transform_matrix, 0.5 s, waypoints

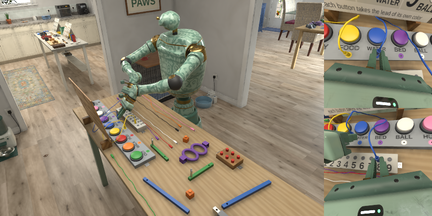R 543 -24 90, 68 19 -71, 26 -96 0, 11. L 635 85 74, 69 -12 -72, -17 -99 0, 11. Base. Camera 1063 1287 836, -47 -73 -50, -82 57 -6
right matrix: 0.688 0.265 0.676 0.543 0.188 -0.964 0.186 -0.024 0.701 -0.001 -0.713 0.090; gripper: 0.011
left matrix: 0.707 -0.172 0.686 0.635 -0.124 -0.985 -0.119 0.085 0.696 -0.001 -0.718 0.074; gripper: 0.011
base: 0.000 0.000 0.000

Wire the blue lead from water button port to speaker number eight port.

right matrix: 0.688 0.265 0.676 0.546 0.189 -0.964 0.186 -0.023 0.701 0.000 -0.713 0.086; gripper: 0.000
left matrix: 0.707 -0.171 0.686 0.634 -0.124 -0.985 -0.119 0.085 0.696 -0.001 -0.718 0.072; gripper: 0.000
